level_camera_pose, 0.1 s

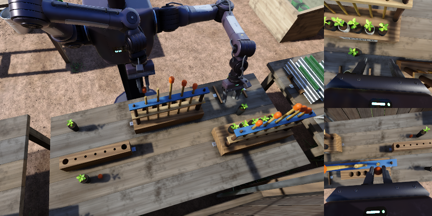R -73 675 459, 10 93 -36, -97 0 -26, 22. L 381 849 515, 9 94 -33, -97 0 -26, 64. Base. Camera 1780, 1 88 47, 100 -1 0
R482669365510593464403500474022 L595712379509594467403500474064 B500500500

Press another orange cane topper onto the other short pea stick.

R482669365510593464403500474000
